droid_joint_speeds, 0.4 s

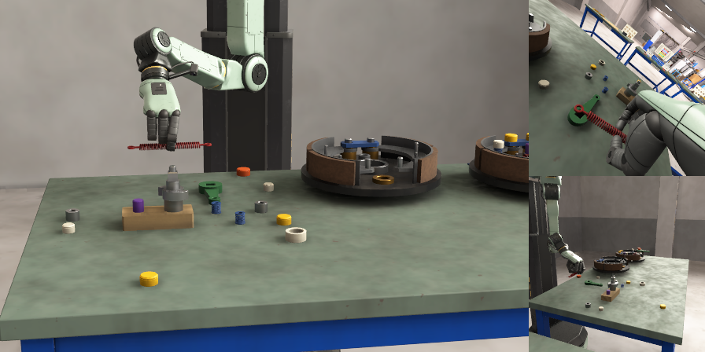R joints 37 -7 120 30 -87 -47, 451 -137 911, 3 0 -100, 96 27 3, 2, tips 22 40 128, 24 69 130, 8 54 76, -13 51 67. Torso joints 734. Base. Camera 2291 192 1349, -96 -6 -26, -6 100 0

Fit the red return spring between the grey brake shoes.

[-0.80, -0.06, 0.08, -0.42, 0.31, 0.72, 1.00, 0.000, 0.000, 0.000, 0.000, 0.000, 0.000, 0.000, 0.000, 0.000, 0.000, 0.000, 0.000, 0.000, 0.000, 0.000, 0.000]
